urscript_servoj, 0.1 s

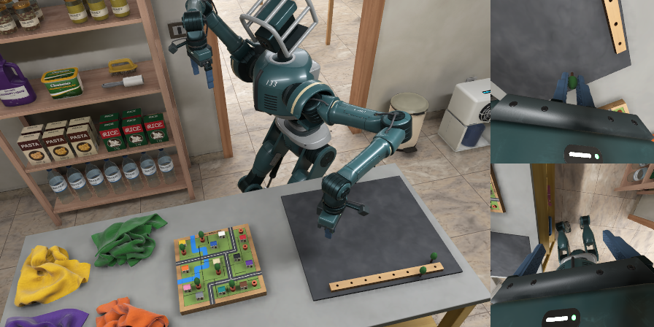R joints 148 17 -106 86 -36 99 -115, 350 -42 405, 0 0 -100, 0 -100 0, 110. L joints 58 112 -63 101 -80 85 109, 263 589 124, -1 0 -100, 89 46 -1, 17. Torso joints 363. Base. Camera 781 1081 1090, -33 -65 -69, -86 51 -8
servoj([2.5892, 0.3018, -1.8573, 1.5029, -0.6205, 1.7200, -2.0131]) # right
rq_move(0) # right
servoj([1.0038, 1.9503, -1.1047, 1.7587, -1.3887, 1.4756, 1.8965]) # left
rq_move(216) # left
set_torso([0.363])
set_base([0.000, 0.000, 0.0000])

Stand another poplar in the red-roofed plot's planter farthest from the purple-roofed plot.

servoj([2.5885, 0.3020, -1.8577, 1.5039, -0.6207, 1.7187, -2.0129]) # right
servoj([1.0178, 1.8343, -1.0427, 1.8047, -1.4329, 1.5373, 1.9840]) # left
rq_move(255) # left
set_base([0.000, 0.000, 0.0001])
